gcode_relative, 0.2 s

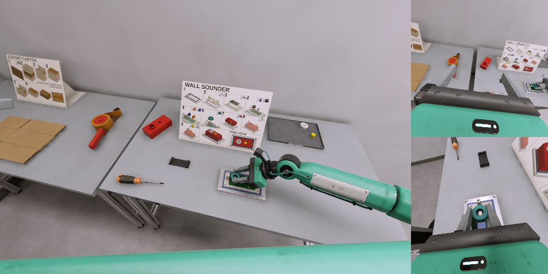R 459 -143 60, 20 74 -64, 96 -26 -1, 35. L 442 456 474, 83 -25 -50, -30 -95 -2, 110. Base. Head -2 49. Camera 132 -3 685, 66 -3 -75, -4 -100 0

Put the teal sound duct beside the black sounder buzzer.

T1 G91 G1 X-0.1 Y0.3 Z-1.2 A0.0 B0.0 C0.0 S25.3
